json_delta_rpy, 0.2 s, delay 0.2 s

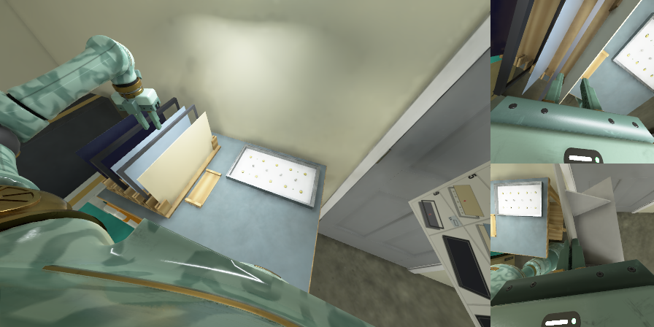R 324 -463 457, 39 19 -90, 26 -96 -9, 3. L 390 498 323, 3 0 -100, 33 -94 1, 34. Base. Head 22 51. Camera 88 28 679, 58 24 -78, 37 -93 0

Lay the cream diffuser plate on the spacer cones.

{"right": {"grip": 0.00}, "left": {"position": {"x": 14.0, "y": -11.9, "z": -14.8}, "rotation": {"roll": -0.7, "pitch": 0.5, "yaw": -7.5}}}
